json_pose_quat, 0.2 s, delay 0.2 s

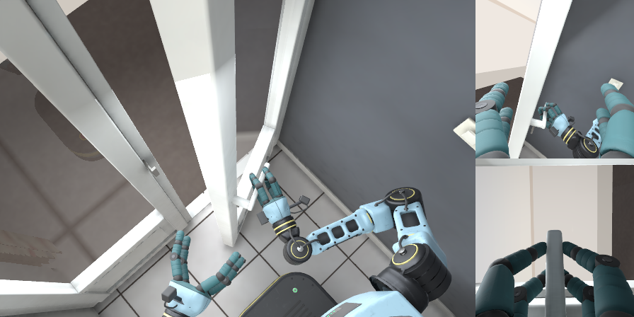R 479 -180 1080, 96 -30 -1, -1 1 -100, 13, tips 19 -15 130, 19 14 131, -19 5 130, -19 -5 130. L 397 51 1305, 40 -91 -7, -85 -41 32, 112, tips 19 66 131, 19 -66 131, -19 -66 131, -19 66 131. Camera 295 64 2239, 21 -19 -96, -68 -74 0
{"right": {"position": [0.479, -0.180, 1.080], "rotation": [0.419, -0.420, 0.572, -0.566], "gripper": 0.013, "thumb": [0.019, -0.015, 0.130], "index": [0.019, 0.014, 0.131], "middle": [-0.019, 0.005, 0.130], "ring": [-0.019, -0.005, 0.130]}, "left": {"position": [0.397, 0.051, 1.305], "rotation": [0.460, 0.671, -0.293, 0.502], "gripper": 0.112, "thumb": [0.019, 0.066, 0.131], "index": [0.019, -0.066, 0.131], "middle": [-0.019, -0.066, 0.131], "ring": [-0.019, 0.066, 0.131]}}

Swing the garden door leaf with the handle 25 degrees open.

{"right": {"position": [0.478, -0.180, 1.080], "rotation": [0.418, -0.419, 0.571, -0.569], "gripper": 0.018, "thumb": [0.019, -0.018, 0.130], "index": [0.019, 0.018, 0.131], "middle": [-0.019, 0.008, 0.130], "ring": [-0.019, -0.008, 0.130]}, "left": {"position": [0.396, 0.052, 1.306], "rotation": [0.460, 0.671, -0.293, 0.503]}}
